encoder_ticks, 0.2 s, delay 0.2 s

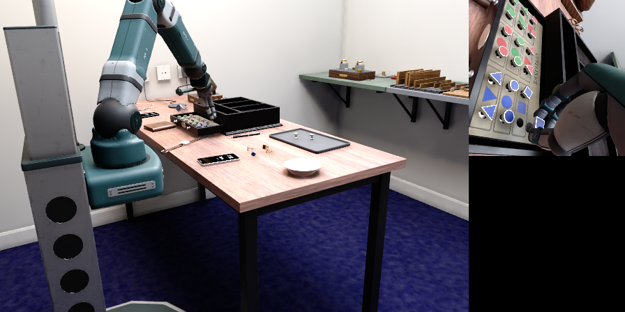R joints -46 28 104 7 -24, 480 439 76, 26 -9 -96, 42 91 3, 6, tips 15 34 124, 22 58 125, 4 51 124. Torso joints 469. Base. Camera -80 -1011 419, 39 87 -31, 91 -42 -3
1522,2364,3232,2125,1773,6,15,34,124,22,58,125,4,51,124,469,0,0,2048

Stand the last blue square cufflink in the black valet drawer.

1520,2400,3210,2106,1773,0,16,40,122,21,53,124,4,51,124,469,0,0,2048
